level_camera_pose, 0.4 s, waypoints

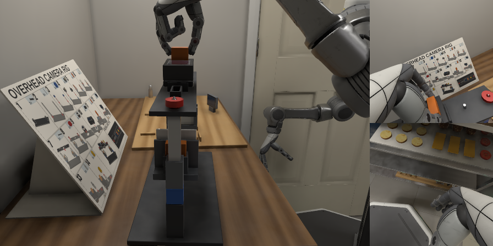R 426 621 1201, 52 78 -35, -81 58 9, 104, tips 9 -10 133, 25 112 135, 7 113 135, -11 113 131. L -15 56 639, 2 96 27, 100 -3 3, 20, tips 14 -23 134, 17 -69 135, 7 -49 67, -11 -47 60. Base. Camera 1177, 0 33 94, 100 0 0
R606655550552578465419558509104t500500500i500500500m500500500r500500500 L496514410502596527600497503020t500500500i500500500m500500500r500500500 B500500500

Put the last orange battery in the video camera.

L496514410502596527600497503022t500501500i500498500m500500501r500501500
